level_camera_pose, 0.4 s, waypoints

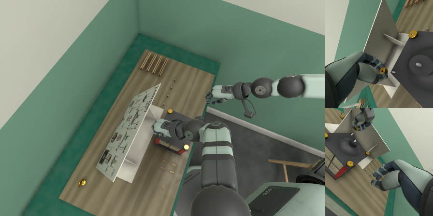R 261 608 288, -7 100 2, -95 -8 32, 8, tips 12 29 104, 19 50 105, 5 50 105, -8 34 55. L 47 646 159, -11 98 -17, 83 0 -55, 14, tips 13 -24 105, 20 -52 106, 5 -51 105, -8 -36 47. Base. Camera 880, 8 92 38, 100 -8 0
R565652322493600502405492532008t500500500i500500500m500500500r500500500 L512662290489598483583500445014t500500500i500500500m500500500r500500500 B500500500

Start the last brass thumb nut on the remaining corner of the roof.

L512667289489598483585500447000t501488497i499506498m500505498
